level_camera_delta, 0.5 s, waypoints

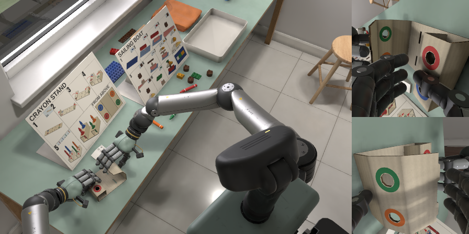R -214 1255 710, -54 65 -53, -47 -76 -45, 98, tips 0 -61 144, 23 55 147, 0 55 147, -23 55 146. L -280 1265 647, 55 53 64, -35 85 -40, 6, tips 0 13 144, 23 -11 147, 0 -11 147, -23 -11 147. Base. Camera 1336, 3 79 61, 100 -3 0

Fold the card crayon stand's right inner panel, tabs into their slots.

R503497504492500508482t500507501i500500500m500500500r500500500 L502512498500500498520t500520505i500500500m500500500r500500500 B500500500
